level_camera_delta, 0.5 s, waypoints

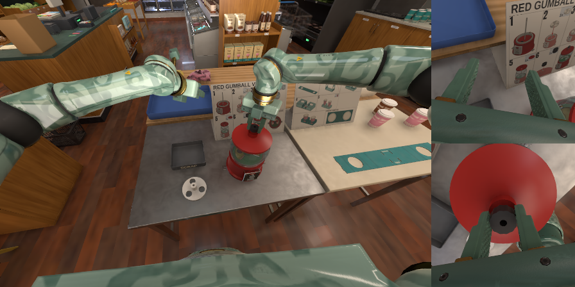R 144 371 384, 0 100 0, 87 0 -49, 30. L -83 301 503, 27 64 72, 94 0 -34, 60. Base. Camera 633, 0 77 64, 100 0 0

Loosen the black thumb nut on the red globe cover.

R499500500499391499470 L500500500 B500500500
